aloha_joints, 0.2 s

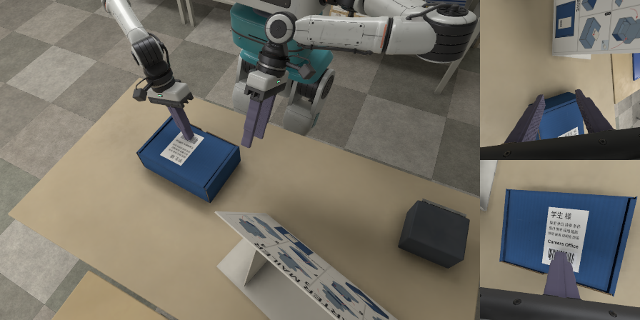R joints 92 26 -98 91 -84 64 -119, 500 -20 90, 8 31 -95, 5 -95 -31, 0. L joints 110 51 -102 128 -108 79 -8, 475 193 191, 50 2 -86, 86 5 50, 60. Torso joints 343. Base. Camera 874 469 823, -43 -35 -83, -56 83 -6
[1.918, 0.897, -1.782, 2.230, -1.883, 1.387, -0.144, 0.47, 1.604, 0.459, -1.718, 1.592, -1.469, 1.118, -2.070, 0.00, 0.343, 0.000, 0.000, 0.000]

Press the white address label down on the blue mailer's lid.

[1.916, 0.896, -1.783, 2.223, -1.882, 1.384, -0.150, 0.47, 1.592, 0.453, -1.726, 1.582, -1.475, 1.110, -2.075, 0.00, 0.342, 0.000, 0.000, 0.000]
